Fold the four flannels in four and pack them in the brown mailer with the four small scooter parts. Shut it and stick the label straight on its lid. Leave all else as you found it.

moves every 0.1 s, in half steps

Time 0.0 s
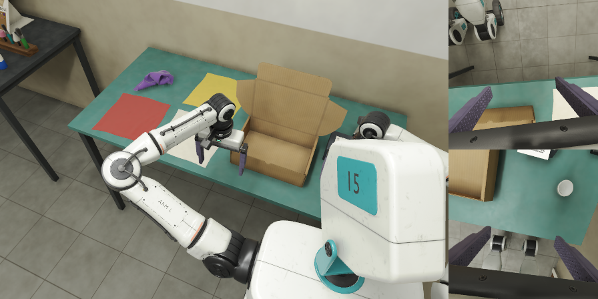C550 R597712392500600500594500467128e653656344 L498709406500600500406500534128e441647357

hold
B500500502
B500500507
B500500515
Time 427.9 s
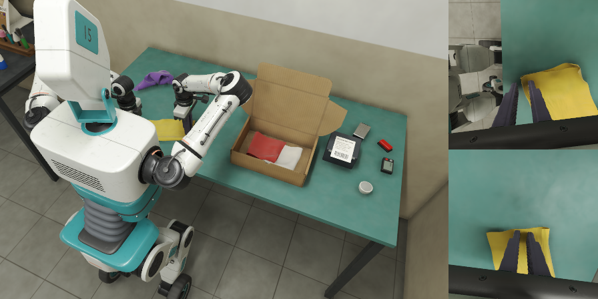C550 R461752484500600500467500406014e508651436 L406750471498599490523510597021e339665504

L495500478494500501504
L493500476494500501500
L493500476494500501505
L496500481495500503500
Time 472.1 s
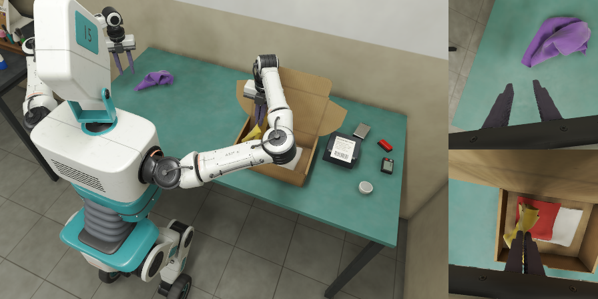C550 R533715462500600500592500460004e537659388 L389722547500600500598500519040e330664501

hold
hold
hold
R500512500
R500522500
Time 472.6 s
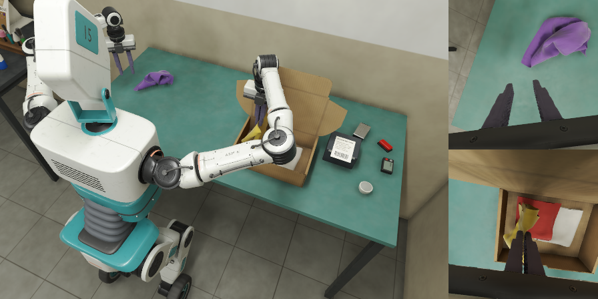C550 R533716462500600500592500460004e537660388 L389721547500600500598500519040e330664501

R500526500
R500522500
R500518500
R500516500
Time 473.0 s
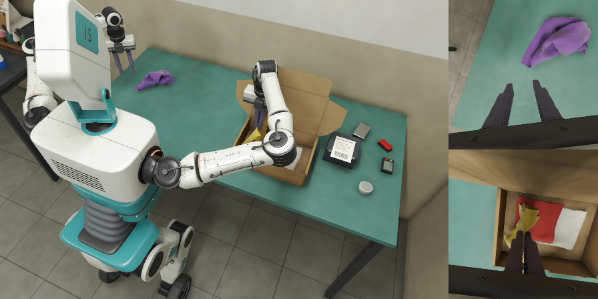C550 R533721462500600500592500460004e538662388 L389722547500600500598500519040e330664501

R504512499
R509508496
R514506493
R518506492
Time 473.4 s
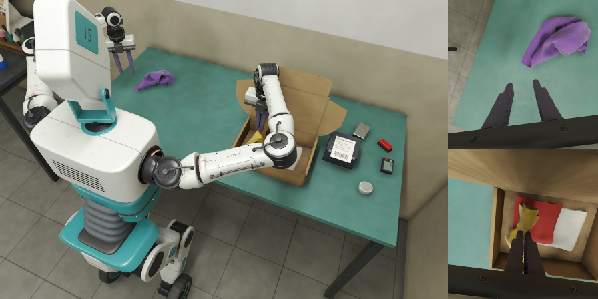C550 R535723461500600500592500460004e538663387 L389722547500600500598500519040e330664501

R523506491
R525506490
R526506488
R523506489
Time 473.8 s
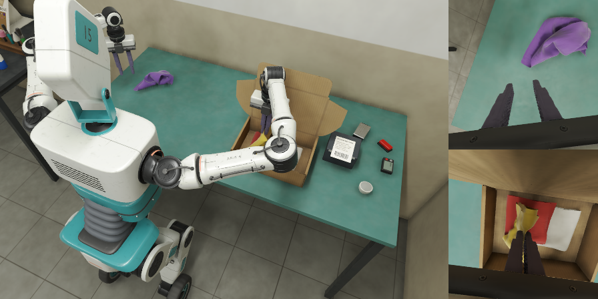C550 R540724459500600500592500460004e539664384 L389722547500600500598500519040e330664501

R523506489500502498500
R521508491500504498500
R521510491500504500500
R521512491
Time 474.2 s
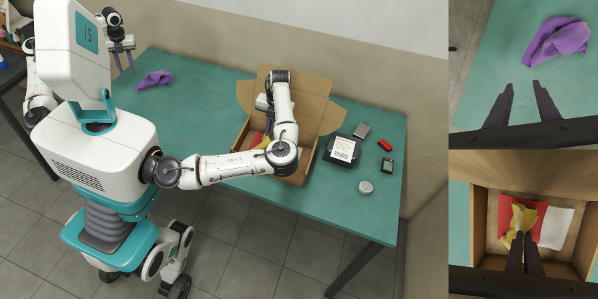C550 R545726457500600500591500458004e539666382 L389722547500600500598500519040e330664501

R521512491500502500500
R521512491500504500500
R521514491
R520514493500504500500
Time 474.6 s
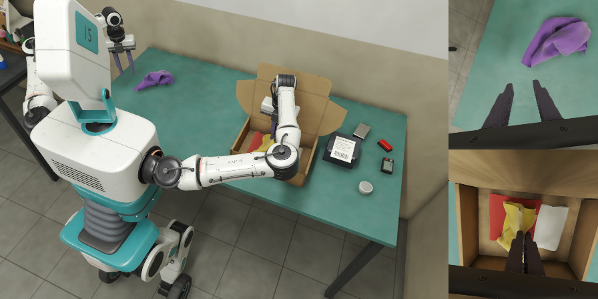C550 R550729455500600500590500456004e539668381 L389722547500600500598500519040e330664501

R514508495
hold
hold
hold
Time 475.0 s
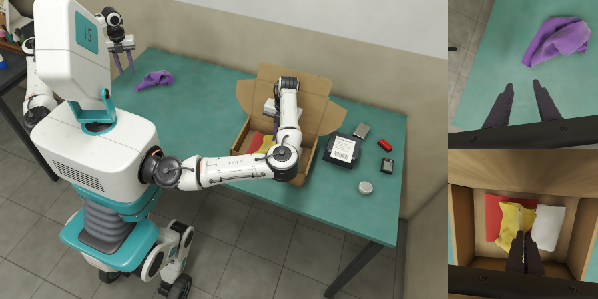C550 R551730454500600500589500455004e540668380 L389722547500600500598500519040e330664501

R509508496
R521518491500502500500e499498494
R528522488500504500500e500500492
R527518490500504498500
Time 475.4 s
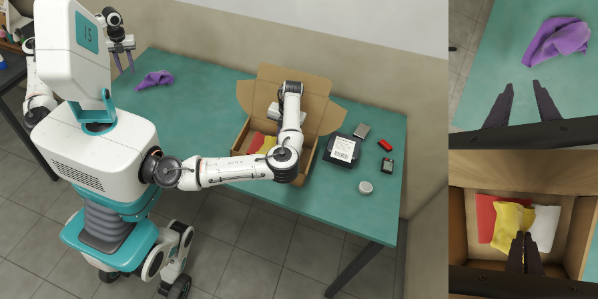C550 R556734452500600500589500454004e540668379 L389721547500600500598500519040e330664501

R523520489500504500500
R523520489500504500500
R523520491
R521520491500504498500
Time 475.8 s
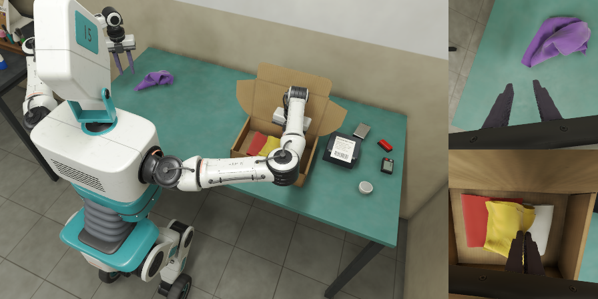C550 R561738450500600500587500452004e540670378 L389722547500600500598500519040e330664501

R519520490
R518520492
R518522494
R518522492
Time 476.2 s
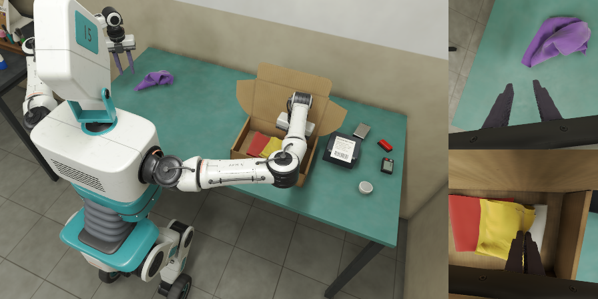C550 R565743449500600500587500451004e540672377 L389722547500600500598500519040e330664501

R516520492
R514518493
R512514495
R511510496498500500505
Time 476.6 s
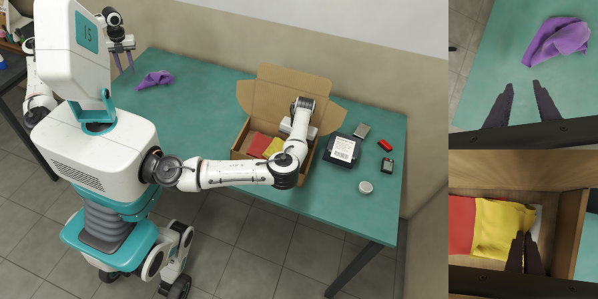C550 R568746447500600500587500451004e540673377 L389722547500600500598500519040e330664501

R509504496497500497500
R507500498498500493509
R507498498496500491500
R507498496496500493500
